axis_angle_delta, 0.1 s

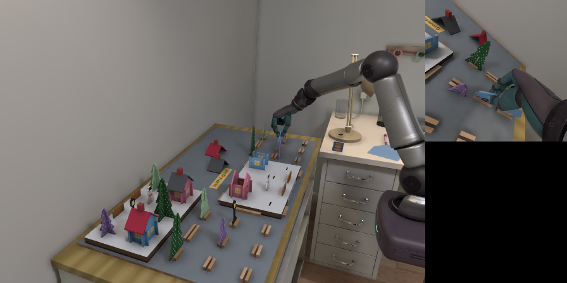R 546 -328 84, 1 0 -100, 100 0 1, 2, tips 15 37 125, 24 54 126, 6 54 125, -10 40 66, -22 39 60. Base. Camera 282 1044 631, 36 -85 -39, -92 -39 0

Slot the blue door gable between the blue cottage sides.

position: 0.0 0.0 2.3; rotation: 0.29 0.78 -0.55 0.9; gripper: 0.0; thumb: 0.2 1.6 -0.6; index: -0.2 -0.6 -0.4; middle: -0.1 -0.6 -0.4; ring: 0.0 0.0 -0.3; little: 0.1 0.0 -0.3
